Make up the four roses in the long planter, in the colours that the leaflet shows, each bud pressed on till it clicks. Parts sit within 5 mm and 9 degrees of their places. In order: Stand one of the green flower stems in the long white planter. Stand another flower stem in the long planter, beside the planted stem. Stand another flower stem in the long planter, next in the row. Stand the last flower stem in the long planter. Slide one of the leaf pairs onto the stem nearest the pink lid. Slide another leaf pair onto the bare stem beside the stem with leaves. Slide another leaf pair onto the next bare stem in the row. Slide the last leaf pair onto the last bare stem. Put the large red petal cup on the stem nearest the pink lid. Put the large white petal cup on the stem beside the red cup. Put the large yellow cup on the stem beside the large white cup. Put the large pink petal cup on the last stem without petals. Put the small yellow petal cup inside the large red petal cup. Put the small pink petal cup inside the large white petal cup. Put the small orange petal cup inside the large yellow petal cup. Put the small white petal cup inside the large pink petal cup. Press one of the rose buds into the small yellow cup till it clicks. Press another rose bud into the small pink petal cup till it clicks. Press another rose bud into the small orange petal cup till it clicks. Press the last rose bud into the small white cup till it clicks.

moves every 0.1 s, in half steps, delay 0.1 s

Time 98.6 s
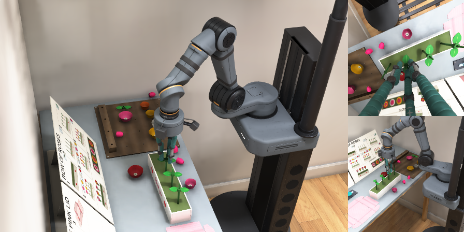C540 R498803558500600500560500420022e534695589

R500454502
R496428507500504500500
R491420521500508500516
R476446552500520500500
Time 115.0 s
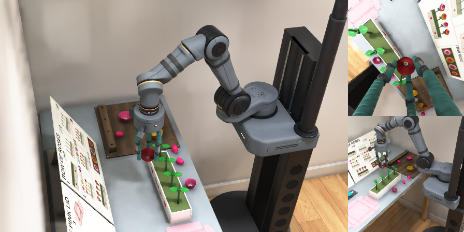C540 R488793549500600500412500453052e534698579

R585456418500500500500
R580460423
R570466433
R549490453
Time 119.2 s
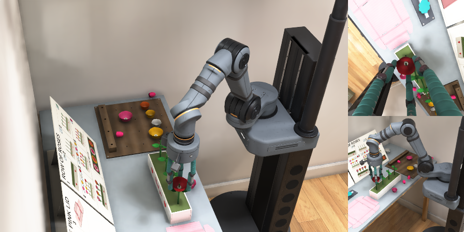C540 R509799524500600500412500453060e543699564

hold
hold
hold
hold
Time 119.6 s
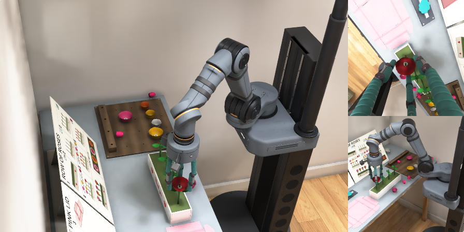C540 R509799524500600500412500453061e543699564

hold
hold
hold
hold
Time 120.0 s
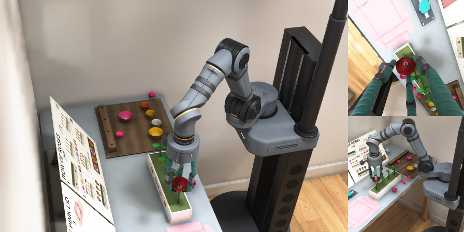C540 R509799524500600500412500453061e543699564

hold
hold
R498478502
R492456507500500500507
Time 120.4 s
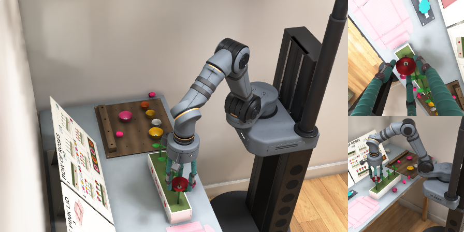C540 R509798524500600500412500453061e543699565

R465454531500504502500
R436466558499508504500
R414482576499512506500
R406494584499512506500
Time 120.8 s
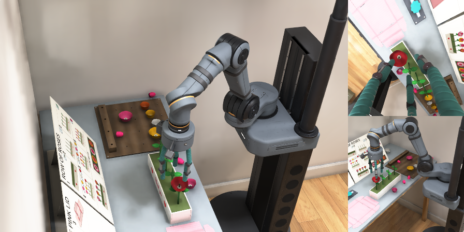C540 R500789532497600500410497457068e540697573

R406500586498512508500
R403500588498512508500
R405500588498514508500
R404500586498514508500
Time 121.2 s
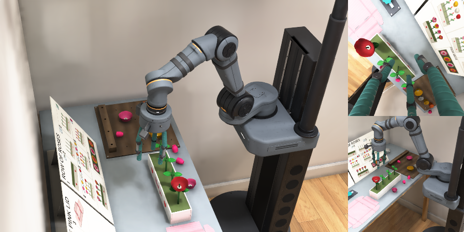C540 R476789553492600498406492467068e531698582

R406500586498512508500
R404500586500512510500
R403500588500514510500
R404500586498514510500
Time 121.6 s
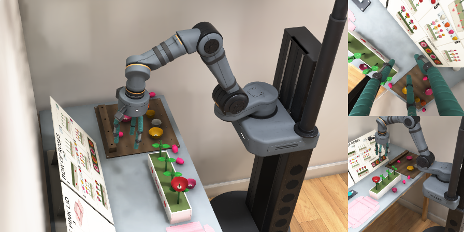C540 R458789569486599499404487475068e520701590

R406500586498512508500
R405500588498512508500
R403498588498512510500
R404498586498514510500
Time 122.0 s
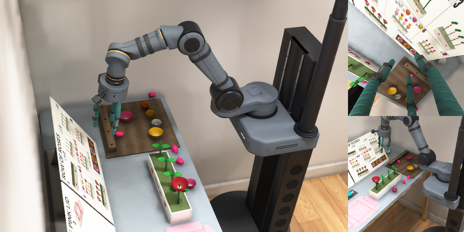C540 R437789588482598499403482484068e506707600

R404500586498514510500
R404502586498512510500
R404508586499512512500
R407518582500512510500
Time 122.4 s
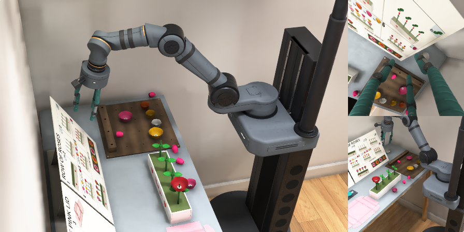C540 R417789607476597499403476494068e491718611

R417538572498510510500
R428560560498508508500
R446572543498506508500
R461578528499504506500
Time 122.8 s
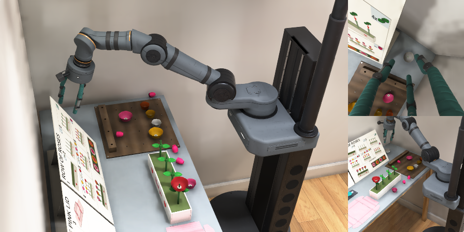C540 R401799623472596501404472501068e479736620

R474582515
R484582507499502504500
R492572500
R497554497
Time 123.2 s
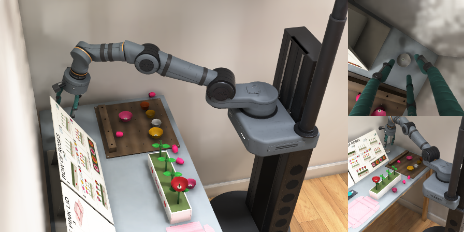C540 R396817627470595501405470504068e477743621

R499536496
R499522496
R498510498
hold
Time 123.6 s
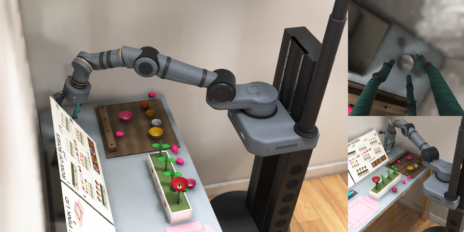C540 R396824626469595501405469504068e476745621

hold
hold
hold
R498514500
R496528501
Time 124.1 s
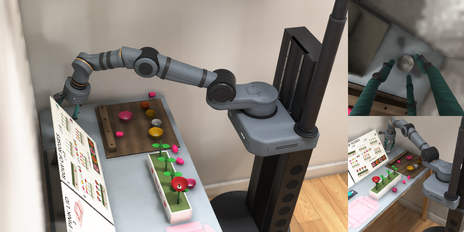C540 R395826626469595501405469504068e476746621

R493532503
R491528502
R494522501
R494516499
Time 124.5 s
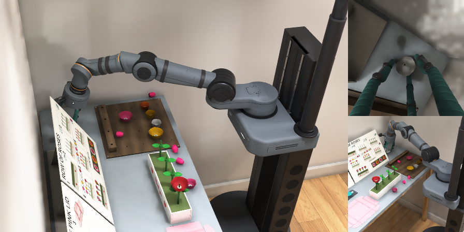C540 R394831626469595501405469504068e475752621

R496508499
hold
hold
R500498500502500500481
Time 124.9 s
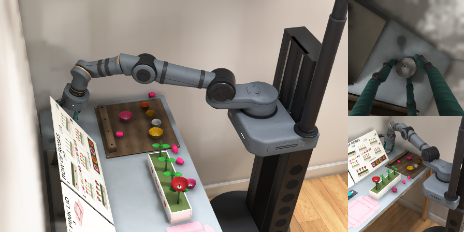C540 R394832626469595501405469504068e474753621

hold
hold
hold
hold
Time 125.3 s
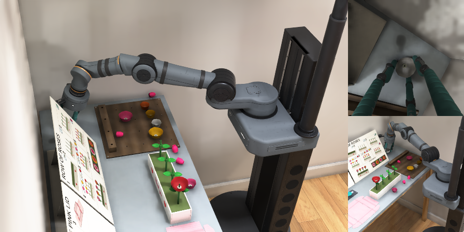C540 R394832626469595501405469503052e475752621

R500500500500500500495
hold
hold
R500480500
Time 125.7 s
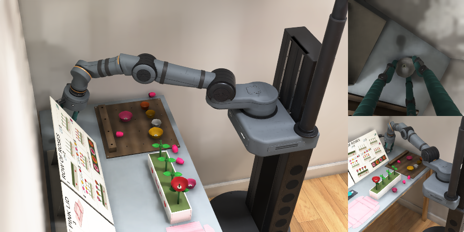C540 R394832626469595501405469503050e475752621

R500454500
R500428500
R502412500
R508406493
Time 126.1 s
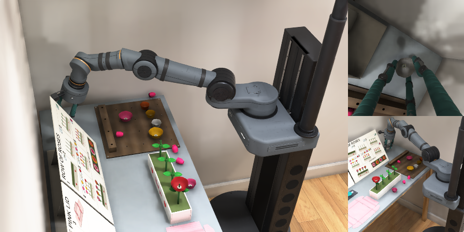C540 R394815626469595502405469503050e475747622

R517406487498498498500
R532414476498496498500
R546424467500494498500
R566442449500490500500e566390451
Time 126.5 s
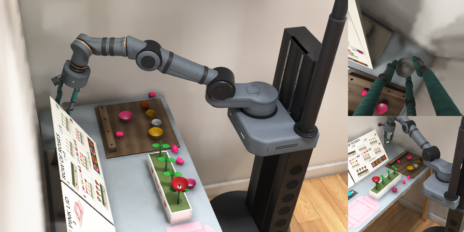C540 R399799622469595500405469501050e481732619

R585462437500488498500
R597478429502486498500
R602490428503486497500
R604496428501486496500
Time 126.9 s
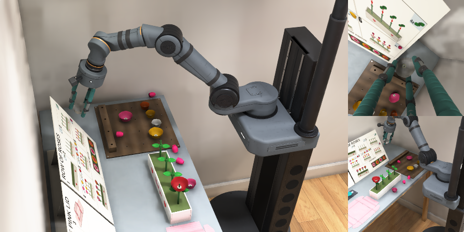C540 R419793607468595497406468491050e500711607

R602498426499486496500
R602498426501486496500
R602496426501486496500
R600496425501486496500
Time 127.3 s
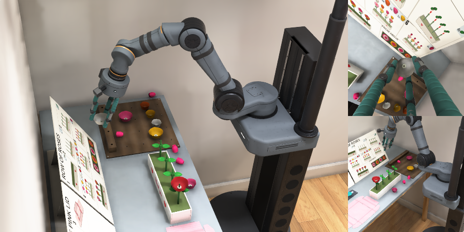C540 R441792592468595494407468482050e519701598

R600496425501486496500
R600498427501486496500
R600496425501486496500
R600496425501486496500
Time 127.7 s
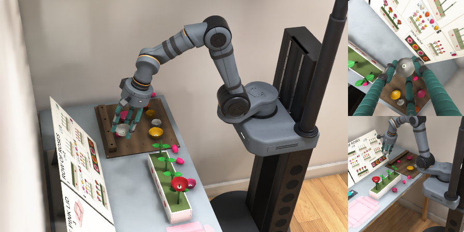C540 R462791576469595491409468472050e537695591

R602496426499486496500
R600496427498484498500
R598496427500484498500
R592496432500486498500
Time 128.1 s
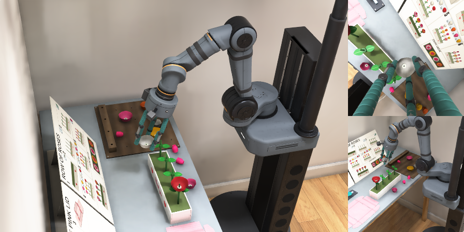C540 R486790558471595487413468461050e555693586

R583496438500490498500
R564498452500492498500
R544498467500494498500
R527500477498494498500
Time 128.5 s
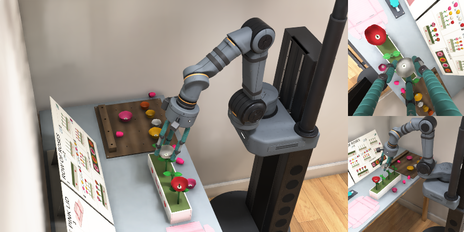C540 R499789549472595486416469456050e565692585

R517500485
R510500492
hold
hold
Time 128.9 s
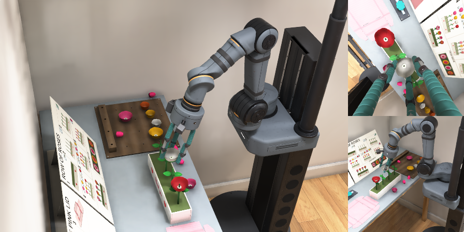C540 R501790548473595485416469456050e566692585

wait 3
R500500498
R501502494
R502504490
R502504490
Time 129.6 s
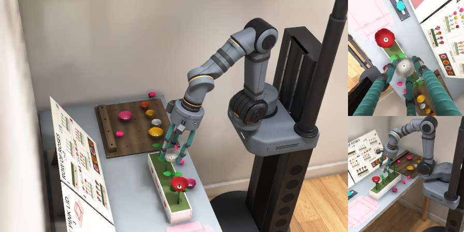C540 R501790547473595485416469456050e566692584

R502504490
R502502490
R503502488
R504504489
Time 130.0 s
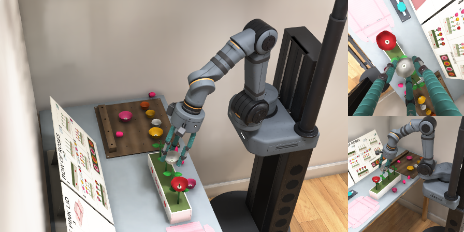C540 R502791545473595485416469456050e566692583

R504504491
R502506490
R502506490
R502506490
